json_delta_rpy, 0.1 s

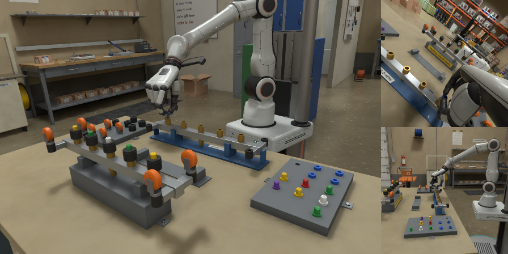R 564 -35 103, 8 5 -100, 91 39 9, 3, tips 25 48 154, 26 81 157, 9 64 89, -14 60 80, -31 59 73. Base. Camera 1085 815 402, -56 -76 -33, -79 61 -5

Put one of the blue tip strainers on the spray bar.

{"arm": {"position": {"x": -0.2, "y": 0.0, "z": -3.0}, "grip": 0.00}}
